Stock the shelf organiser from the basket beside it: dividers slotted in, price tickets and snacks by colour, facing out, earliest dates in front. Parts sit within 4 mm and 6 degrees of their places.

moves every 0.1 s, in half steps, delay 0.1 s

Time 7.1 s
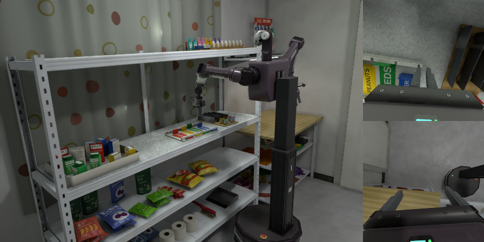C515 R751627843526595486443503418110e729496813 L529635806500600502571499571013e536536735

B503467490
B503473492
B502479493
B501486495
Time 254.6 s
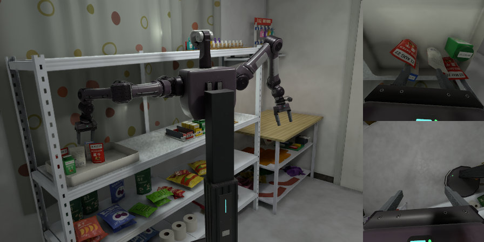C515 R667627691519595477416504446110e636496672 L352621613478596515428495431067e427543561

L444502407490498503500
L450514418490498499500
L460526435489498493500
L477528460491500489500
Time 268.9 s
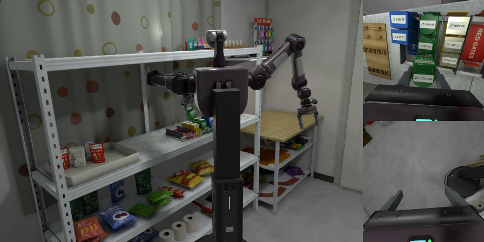C515 R698627666513595473405504469110e662496655 L508621770516598515426522436053e449543702

L504562502485500518500e572494541
L501552502487500517500e572502537
L500536500491500512500e554510526
L500526496495500507500e537512516
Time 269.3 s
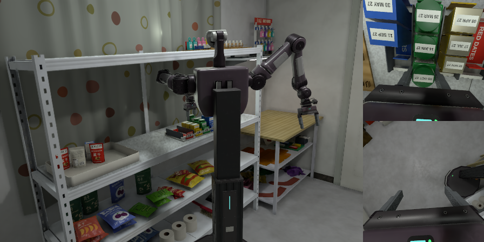C515 R698627666513595473405504469110e662496655 L510634771503600503424504435053e464542711

L498518497498500504500
L499514498498500504500
L499506498
hold
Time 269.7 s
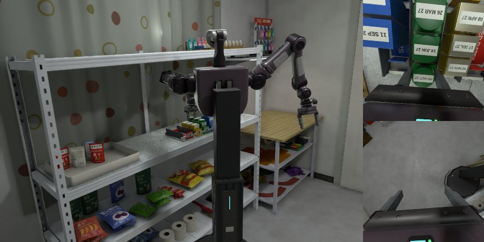C515 R698627666513595473405504469110e662496655 L510638771500600500424500435053e469544713

hold
hold
L498504497500500500514
hold
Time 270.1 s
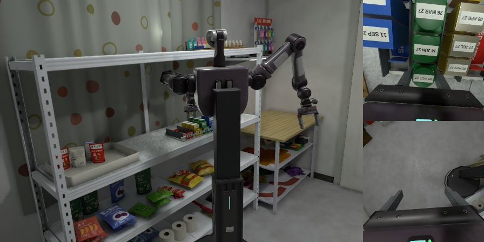C515 R698627666513595473405504469110e662496655 L510638771500600500424500435053e470544714

hold
hold
hold
hold
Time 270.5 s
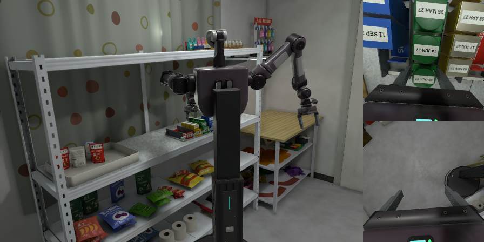C515 R698627666513595473405504469110e662496655 L510639771500600500424500435067e470544714

hold
hold
hold
hold
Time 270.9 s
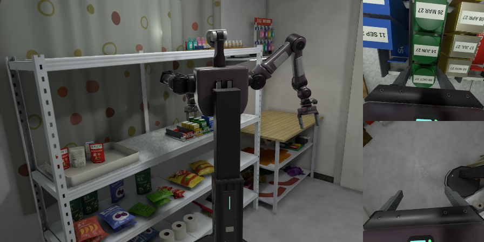C515 R698627666513595473405504469110e662496655 L510639771499600500424500435067e470544714

hold
hold
L501500497
L502500499
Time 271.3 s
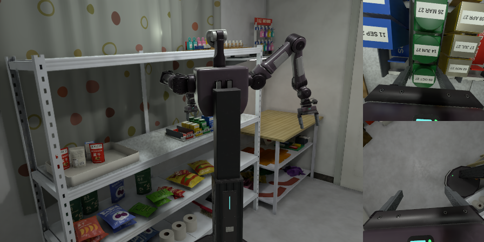C515 R698627666513595473405504469110e662496655 L510639771499600500424500435067e470544714

hold
L498498497
hold
hold
L498488497502500496500
